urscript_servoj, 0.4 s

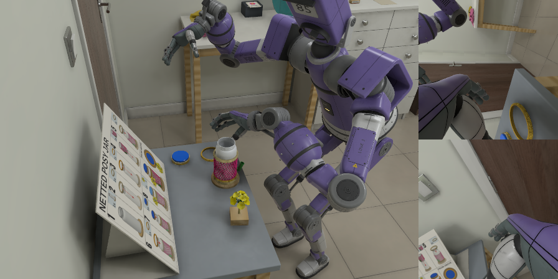R joints 52 60 28 132 -107 91 -81, 473 -299 1062, 47 72 -51, 73 -64 -23, 96, tips 15 -12 123, 21 106 124, 4 106 125, -13 107 122. L joints 80 34 -63 134 37 -56 -35, 442 -68 856, 73 -25 -63, 28 96 -5, 87, tips 15 4 124, 21 -98 125, 4 -98 125, -12 -98 122. Torso joints 303. Camera 933 779 1588, -37 -70 -60, -88 47 0
servoj([0.9082, 1.0440, 0.4880, 2.3033, -1.8643, 1.5831, -1.4197]) # right
rq_move(0) # right
set_thumb([0.015, -0.012, 0.123]) # right
set_index([0.021, 0.106, 0.124]) # right
set_middle([0.004, 0.106, 0.125]) # right
set_ring([-0.013, 0.107, 0.122]) # right
servoj([1.3883, 0.5952, -1.0936, 2.3408, 0.6434, -0.9764, -0.6185]) # left
rq_move(24) # left
set_thumb([0.015, 0.004, 0.124]) # left
set_index([0.021, -0.098, 0.125]) # left
set_middle([0.004, -0.098, 0.125]) # left
set_ring([-0.012, -0.098, 0.122]) # left
set_torso([0.303])

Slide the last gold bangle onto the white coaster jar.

servoj([1.3587, 0.6125, -1.1026, 2.3280, 0.6159, -0.9090, -0.6559]) # left
set_index([0.021, -0.097, 0.125]) # left
set_middle([0.004, -0.097, 0.125]) # left
